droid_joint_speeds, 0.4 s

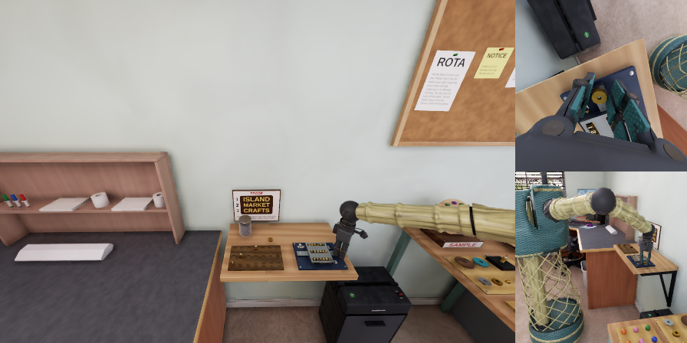R joints 135 75 23 108 -86 -66 -11, 607 -563 44, -1 1 -100, -59 81 1, 31. Torso joints 716. Base. Camera 139 -25 728, 88 -24 -41, -26 -96 0

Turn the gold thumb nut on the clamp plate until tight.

[-0.08, -0.02, 0.08, -0.05, 0.00, 0.00, -1.90, 0.72, 0.001, 0.000, 0.000, 0.000]
